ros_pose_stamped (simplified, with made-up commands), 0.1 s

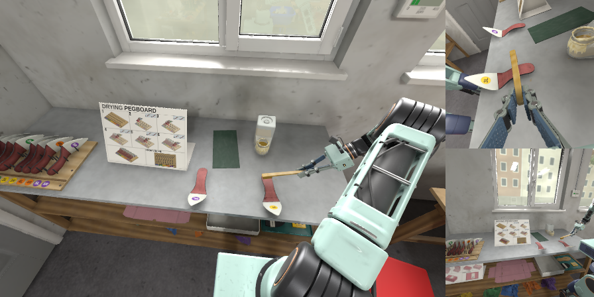R 474 -155 100, -14 75 -65, 99 9 -10, 13. Base. Head 6 49. Camera -2 143 762, 66 7 -75, 10 -99 0
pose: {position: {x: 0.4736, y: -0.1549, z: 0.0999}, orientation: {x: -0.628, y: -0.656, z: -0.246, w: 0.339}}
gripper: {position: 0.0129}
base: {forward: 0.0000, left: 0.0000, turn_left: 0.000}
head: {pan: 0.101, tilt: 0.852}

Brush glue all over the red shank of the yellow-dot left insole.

pose: {position: {x: 0.4588, y: -0.1674, z: 0.0750}, orientation: {x: -0.591, y: -0.665, z: -0.293, w: 0.350}}
gripper: {position: 0.0091}
base: {forward: 0.0000, left: 0.0001, turn_left: 0.000}
head: {pan: 0.098, tilt: 0.850}
